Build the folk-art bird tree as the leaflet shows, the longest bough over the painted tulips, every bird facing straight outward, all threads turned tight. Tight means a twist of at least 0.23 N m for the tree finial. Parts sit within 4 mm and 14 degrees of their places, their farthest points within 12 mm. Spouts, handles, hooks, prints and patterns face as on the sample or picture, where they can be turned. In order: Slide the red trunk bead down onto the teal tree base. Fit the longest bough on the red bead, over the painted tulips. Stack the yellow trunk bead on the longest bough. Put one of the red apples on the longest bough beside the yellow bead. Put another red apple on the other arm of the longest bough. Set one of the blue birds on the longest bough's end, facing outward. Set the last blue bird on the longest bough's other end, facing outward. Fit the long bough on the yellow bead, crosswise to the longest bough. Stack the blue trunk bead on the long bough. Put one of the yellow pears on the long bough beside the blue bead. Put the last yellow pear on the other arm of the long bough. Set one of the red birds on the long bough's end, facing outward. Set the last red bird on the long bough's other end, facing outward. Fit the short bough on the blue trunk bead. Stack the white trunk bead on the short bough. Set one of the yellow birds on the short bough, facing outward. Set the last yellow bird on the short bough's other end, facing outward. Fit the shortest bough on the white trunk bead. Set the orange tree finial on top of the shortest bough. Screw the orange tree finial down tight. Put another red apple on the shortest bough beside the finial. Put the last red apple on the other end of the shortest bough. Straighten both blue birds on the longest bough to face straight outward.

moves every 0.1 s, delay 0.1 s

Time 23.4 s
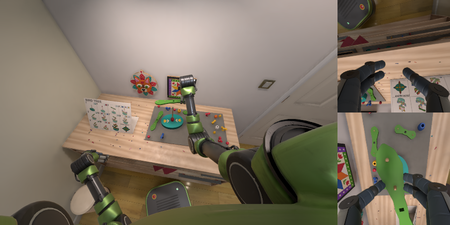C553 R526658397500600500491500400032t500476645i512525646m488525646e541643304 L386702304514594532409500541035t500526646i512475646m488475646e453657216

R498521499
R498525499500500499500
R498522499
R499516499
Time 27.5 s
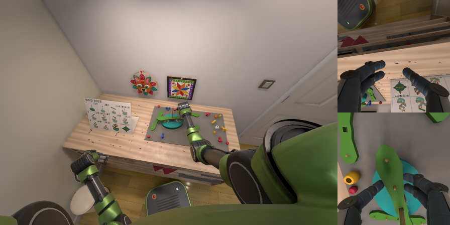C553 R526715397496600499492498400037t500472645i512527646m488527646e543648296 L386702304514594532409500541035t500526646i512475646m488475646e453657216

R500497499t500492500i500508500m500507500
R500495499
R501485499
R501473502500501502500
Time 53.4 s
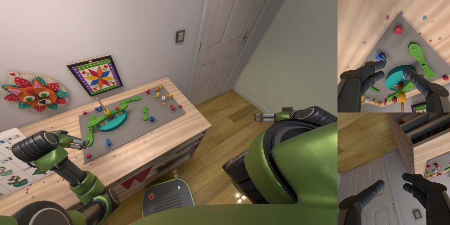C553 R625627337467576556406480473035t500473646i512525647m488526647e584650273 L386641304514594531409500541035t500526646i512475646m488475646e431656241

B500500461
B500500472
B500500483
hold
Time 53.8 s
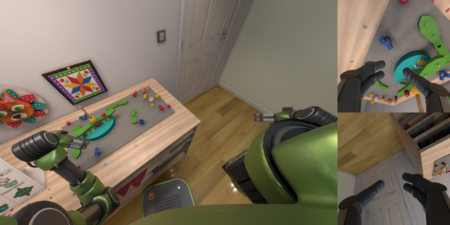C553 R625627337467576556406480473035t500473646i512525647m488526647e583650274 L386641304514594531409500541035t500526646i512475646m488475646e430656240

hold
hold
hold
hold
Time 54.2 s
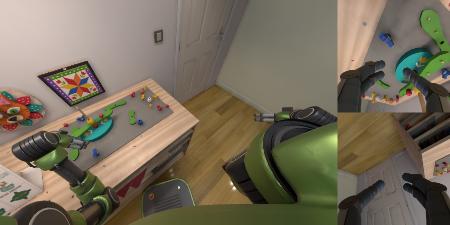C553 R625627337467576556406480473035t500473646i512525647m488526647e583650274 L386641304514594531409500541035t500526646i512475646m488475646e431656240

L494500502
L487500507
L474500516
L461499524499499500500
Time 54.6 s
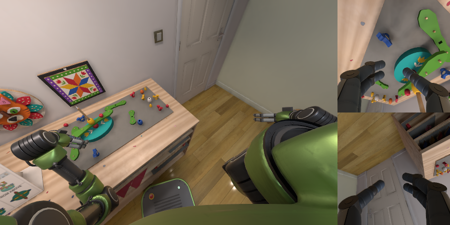C553 R625627337467576556406480473035t500473646i512525647m488526647e583650275 L381641308514594531409500541035t500526646i512475646m488475646e428655242

L445499533497497500500
L434500540496496500500
L428503544495495500500
L427508546495494501500
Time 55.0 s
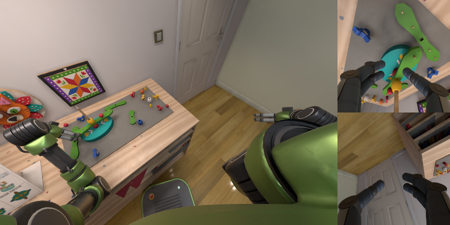C553 R625627337467576556406480473035t500473646i512525647m488526647e583650274 L360642320514595527407503538035t500526646i512475646m488475646e415649253

L427515545494493501500
L428522545494493502500
L430529544494493502500
L432534543495494502500
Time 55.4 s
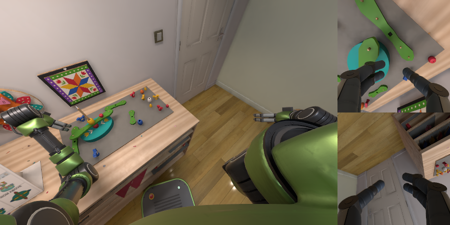C553 R625627337467576556406480473035t500473646i512525647m488526647e583650274 L340648333512597522405505531035t500526646i512475646m488475646e403638265

L436537540496495502500
L441537536497496502500
L455532528
L469525519
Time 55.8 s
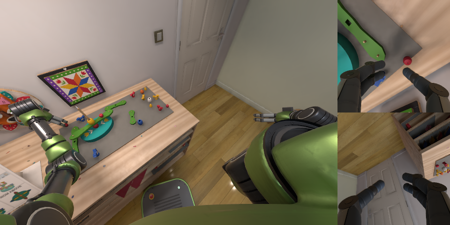C553 R625627337468576556406480473035t500473646i512525647m488526647e583650274 L319660346511598517404506527035t500526646i512475646m488475646e392625273

L483517510500499501500
L492511504
hold
hold
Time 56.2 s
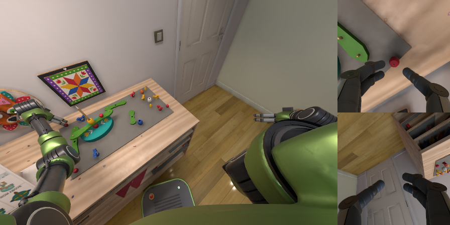C553 R625627337468576556406480473035t500473646i512525647m488526647e583650274 L315664348510598517404505526035t500526646i512475646m488475646e390621276

hold
hold
hold
L501504500
L501509500500500501500
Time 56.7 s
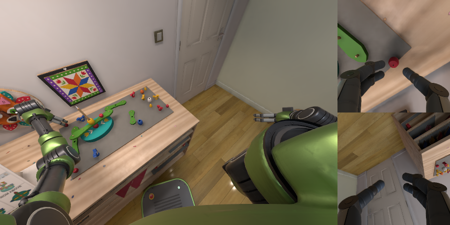C553 R625627337468576556406480473035t500473646i512525647m488526647e583650274 L316665348510598517404505526035t500526646i512475646m488475646e390622275

L501515500
L501517499
L501516499
L501514499t500495500i500504500m500504500
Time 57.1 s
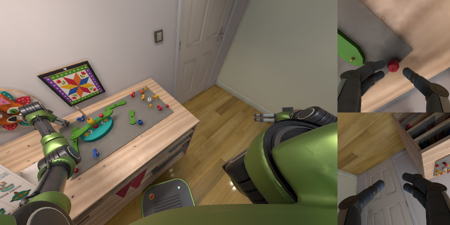C553 R625627337468576556406480473035t500473646i512525647m488526647e583650274 L316670348509598517404504526035t500526646i512475646m488475646e391623275

Li500505500m500505500
L500504499t500495500
Lt500495500i500505500m500505500
Lt500495500i500505500m500505500
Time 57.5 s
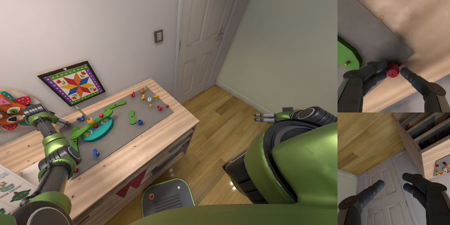C553 R625627337468576556406480473035t500473646i512525647m488526647e583650274 L316672348509598517404504526024t500521646i512480646m488480646e391623275

Lt500495500i500505500m500505500
Lt500495500i500505500m500505500
Lt500499500i500501500m500501500
Lt500496498i500503499m500502499
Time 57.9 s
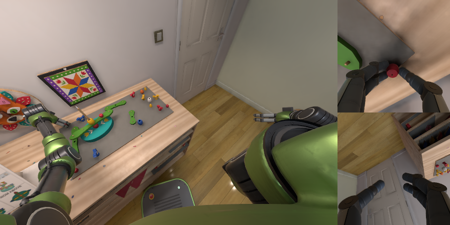C553 R625627337468576556406480473035t500473646i512525647m488526647e583650274 L316672348509598517404504526019t500518646i512482647m488483647e391623275

Lt500494497i500505498m500504498
hold
Lt500494498i500506498m500505499
hold
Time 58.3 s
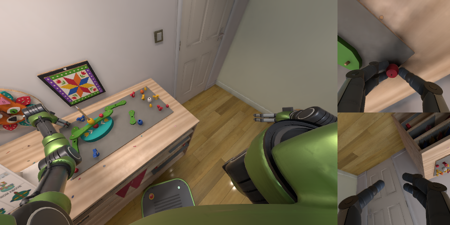C553 R625627337468576556406480473035t500473646i512525647m488526647e583650274 L316672348509598517404504526017t500517645i512482647m488483646e391623275

Li500506498
hold
hold
L500497499
L500493499
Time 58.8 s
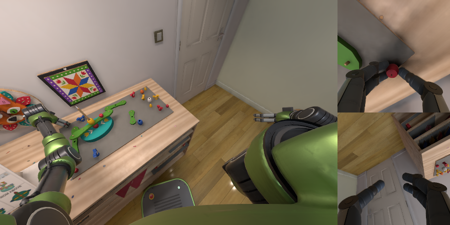C553 R625627337468576556406480473035t500473646i512525647m488526647e583650274 L316672348509598517404504526017t500517645i512482647m488484647e391623275

L501483499
L504473497
L520462491
L539457484
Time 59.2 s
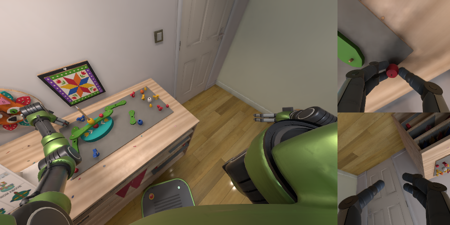C553 R625627337468576556406480473035t500473646i512525647m488526647e583650274 L317665348509598518403504526017t500517645i512482647m488484647e391624275

L559458477500501499500
L570462472
L576466469
L578469469
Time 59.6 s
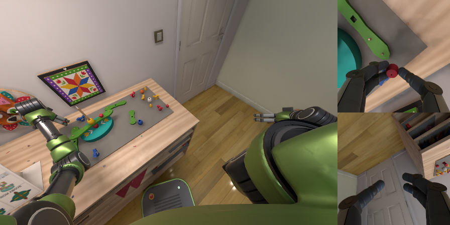C553 R625627337468576556406480473035t500473646i512525647m488526647e583650274 L337652340509598518404504526017t500517645i512482647m488484647e402635269

L575473470
L569477473
L554485478
L538493484
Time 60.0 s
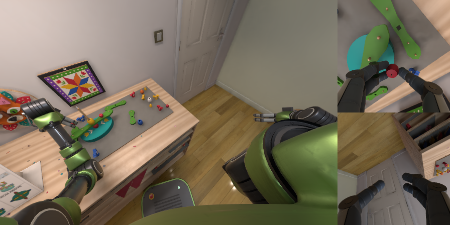C553 R625627337468576556406480473035t500473646i512525647m488526647e583650274 L358645332509598518404504526017t500517645i512482647m488484647e413644264

L522500490
L511503495
L504503497
hold
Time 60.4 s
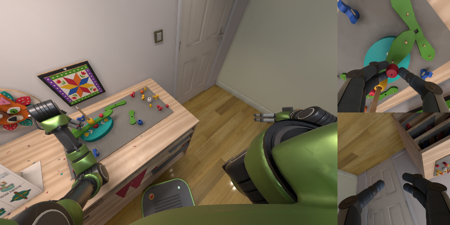C553 R625627337468576556406480473035t500473646i512525647m488526647e583650274 L365645329509598518404504527017t500517645i512482647m488484647e416645263

hold
L500500499
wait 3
L500502500
L500504500
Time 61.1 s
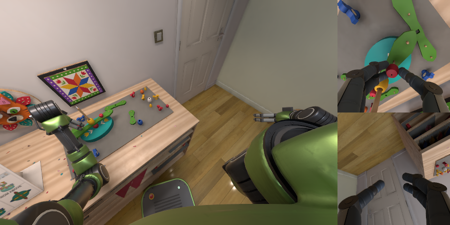C553 R625627337468576556406480473035t500473646i512525647m488526647e583650274 L366645329510598517404505527017t500517645i512482647m488484647e416646262

L500507500
L499508499
L499508499
L499508499
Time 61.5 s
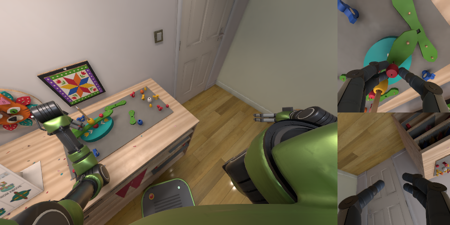C553 R625627337468576556406480473035t500473646i512525647m488526647e583650274 L366647330510598517404505527017t500517645i512482647m488484647e417646261

L500507499
L500507499
L500506499
L500505499
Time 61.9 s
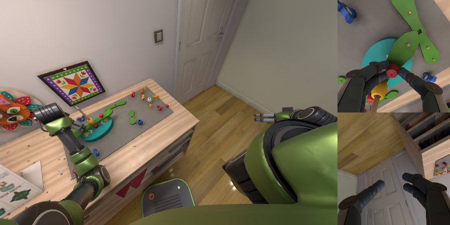C553 R625627337468576556406480473035t500473646i512525647m488526647e583650274 L366650330510598517404505527017t500517645i512482647m488484647e418647260

L501503498
Lt500495499i500506498m500505498
hold
hold
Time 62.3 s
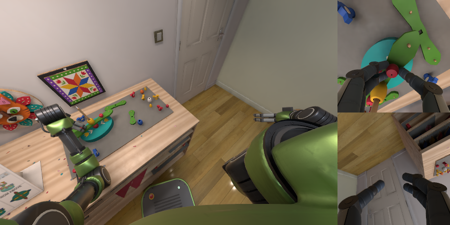C553 R625627337468576556406480473035t500473646i512525647m488526647e583650274 L366651330510598517404505527017t500517646i512483646m488484646e418647260

hold
L500499498t500497499i500503499m500502499
L500498498t500499500i500499500m500499500
Lt500501500i500498500m500498500
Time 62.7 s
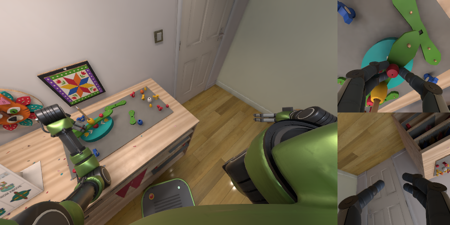C553 R625627337468576556406480473035t500473646i512525647m488526647e583650274 L366651329510598517404505527017t500517646i512483646m488484646e418647260

L500497499t500503500i500497500m500497500
L500496499t500504500i500496500m500496500
L499492500t500508500i500493500m500493500
L497482502500500499500i500495500
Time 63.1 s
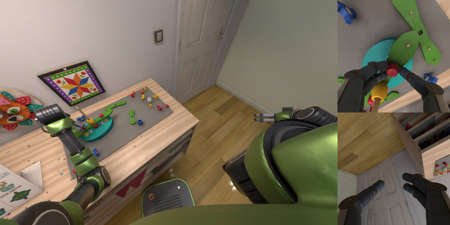C553 R625627337468576556406480473035t500473646i512525647m488526647e583650274 L366650329510598517404505527027t500522646i512478647m488479646e418647260

L492473507502502498500
L478474522510510493500m500498500
L464484537520519487500
L453502548527524484500
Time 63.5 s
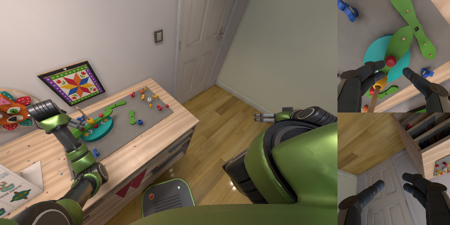C553 R625627337467576556406480473035t500473646i512525647m488526647e583650274 L362643334515597521406507532035t500526646i512475647m488475646e410642265

L449519552529523485500
L451534551522516489500
L457542547
L468541537506502498500
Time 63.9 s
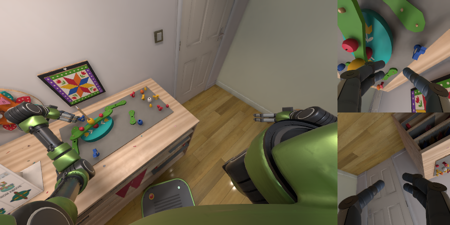C553 R625627337468576556406480473035t500473646i512525647m488526647e584650274 L346650353538583540418509557035t500527646i512475647m488475646e399635267

L479535525
L488525514
L494516506
hold
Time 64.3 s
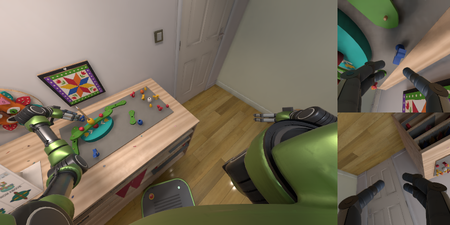C553 R625627337468576556406480473035t500473646i512525647m488526647e583650274 L340660359538582542418509557035t500527646i512475647m488475646e395631269

hold
hold
hold
hold
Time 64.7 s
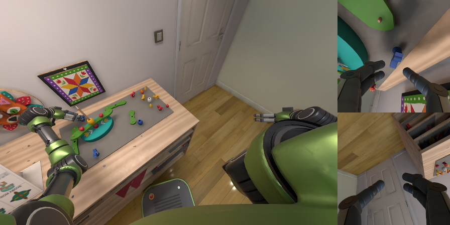C553 R625627337468576556406480473035t500473646i512525647m488526647e583650274 L339661360537583542418508557035t500527646i512475647m488475646e396631269

L501505499501500501500
L501510500
L501517500
L500519500
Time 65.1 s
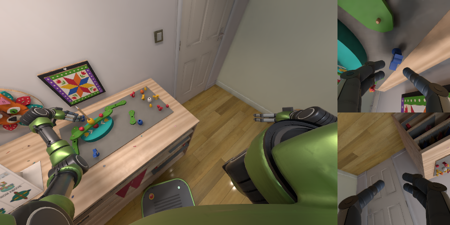C553 R625627337468576556406480473035t500473646i512525647m488526647e583650274 L339664360537583543418507557035t500527646i512475647m488475646e396632269

L500519499
L500515499t500495499i500504500m500504500
L500509499t500494499i500505500m500505500
L500504499t500494500i500505500
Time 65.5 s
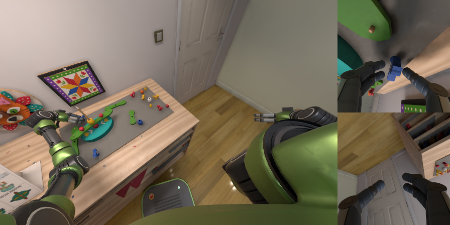C553 R625627337468576556406480473035t500473646i512525647m488526647e583650274 L339669360537583543418507557029t500523645i512477647m488478646e397633268

Lt500495500i500505500m500505500
Lt500495500i500505500m500505500
Lt500495500i500505500m500505500
Lt500495500i500505500m500505500
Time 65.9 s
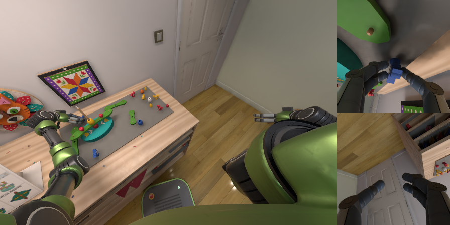C553 R625627337468576556406480473035t500473646i512525647m488526647e583650274 L339670360537583543418507557016t500517645i512484647m488483647e397633268

Lt500495500i500505500m500505500
Lt500500499i500505500m500501500
Lt500499499i500501499m500501499
Lt500495498i500503498m500504498
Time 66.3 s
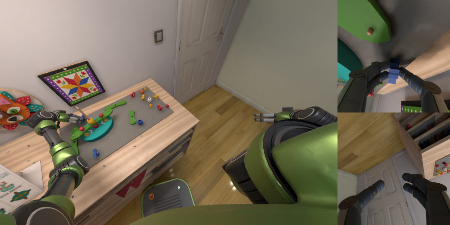C553 R625627337468576556406480473035t500473646i512525647m488526647e583650274 L339670360537583543418507557014t500516645i512486647m488485647e397633268

Lt500493498m500505498
Li500503499m500504499
Li500504499
hold
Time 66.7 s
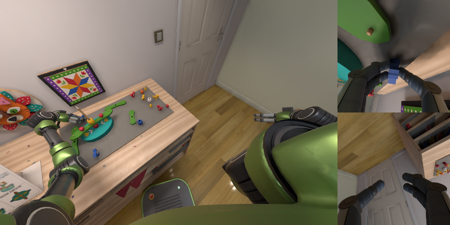C553 R625627337468576556406480473035t500473646i512525647m488526647e583650274 L339670360537583543418507557012t500514645i512486646m488485647e397633268

Lm500505499
hold
hold
L500495499
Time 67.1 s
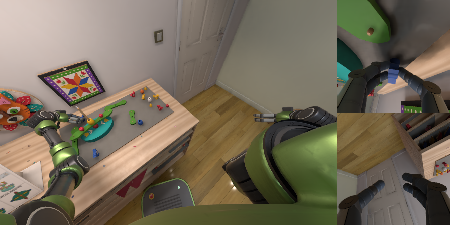C553 R625627337468576556406480473035t500473646i512525647m488526647e583650274 L339670360537583543418507557012t500514645i512486646m488485647e397633268

L500490499
L501478497
L504466491
L511457473500501500500
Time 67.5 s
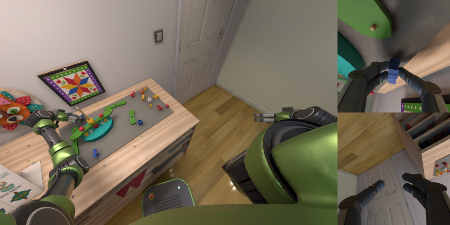C553 R625627337468576556406480473035t500473646i512525647m488526647e583650274 L340664359537583543418507557012t500514645i512486646m488485647e397633268

L519454453500502500500
L526457435500503499500
L530461427499504499500
L531465425499504499500
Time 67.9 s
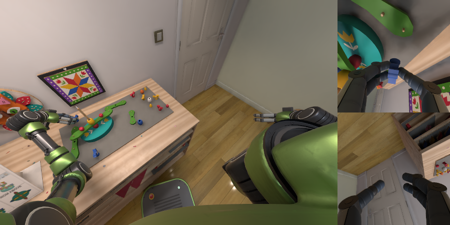C553 R625627337468576556406480473035t500473646i512525647m488526647e583650274 L348649339537583542419507559012t500514645i512486647m488485647e401640260

L530470428499504499500
L526478439499504499500
L520487453
L513496470
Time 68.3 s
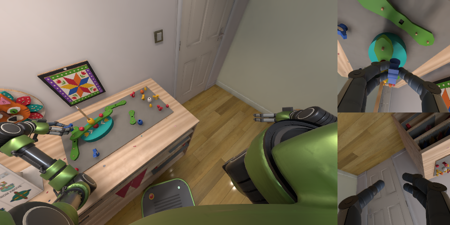C553 R625627337468576556406480473035t500473646i512525647m488526647e583650274 L356642321539583540421507561012t500514645i512486647m488485647e406646251

L507502483
hold
hold
hold
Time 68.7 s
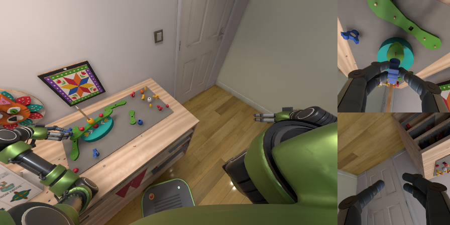C553 R625627337468576556406480473035t500473646i512525647m488526647e583650274 L357643318540583540422508562012t500514645i512486647m488485647e407647248

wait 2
L500502498501500499500
L500505498501501498500
L500508499
L500508499
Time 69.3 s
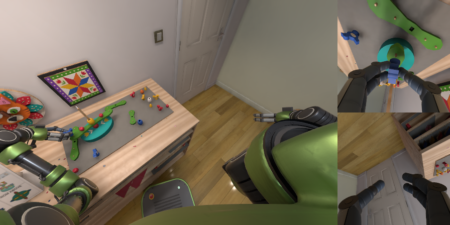C553 R625627337468576556406480473035t500473646i512525647m488526647e583650274 L357644318541582540422509562012t500514645i512486647m488485647e407647248

L500508499
L500508499
L500508499
L500507499
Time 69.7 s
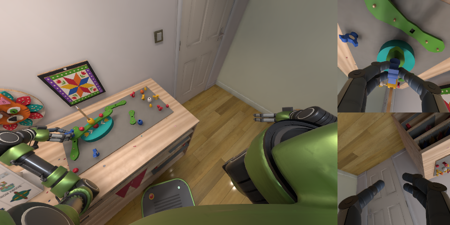C553 R625627337468576556406480473035t500473646i512525647m488526647e583650274 L357647318542582540423509563012t500514645i512486647m488485647e409648247

L500506499
L500505499
hold
hold
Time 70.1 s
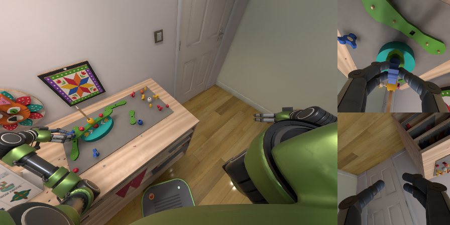C553 R625627337468576556406480473035t500473646i512525647m488526647e583650274 L357649318542582540423509563012t500514645i512486647m488485647e409649247

Lt500496499m500506498
hold
hold
L501499499t500497499i500502499m500502499
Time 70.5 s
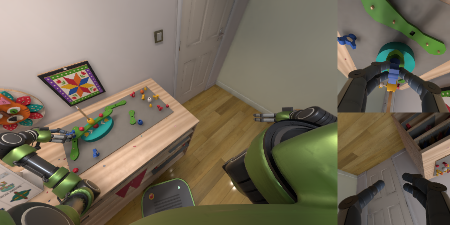C553 R625627337468576556406480473035t500473646i512525647m488526647e583650274 L357649318542582540423509563012t500515645i512486646m488486647e410649246

L501498499t500499500i500499500m500499500
Lt500501500i500498500m500498500
L500497499t500503500i500497500m500497500
L500495499t500504500i500496500m500496500
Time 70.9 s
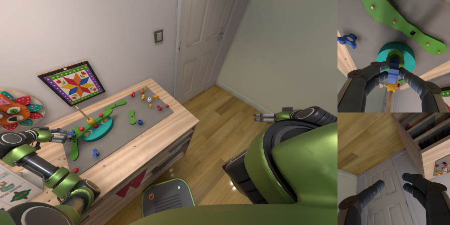C553 R625627337468576556406480473035t500473646i512525647m488526647e583650274 L358649318542582540423509563016t500516646i512484647m488483647e409649247

L500490499t500500499i500501500m500501500
L500481499t500506500i500494500m500494500
L500474499t500506500m500495500
L500474499
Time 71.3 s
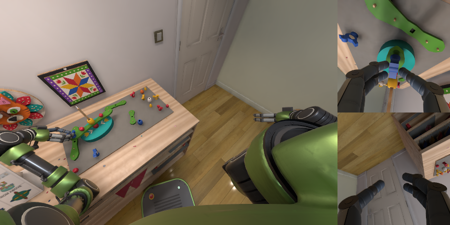C553 R625627337468576556406480473035t500473646i512525647m488526647e583650274 L358644318541582540422509563025t500521645i512480647m488479647e407647248

L500481499
L500489499
hold
hold
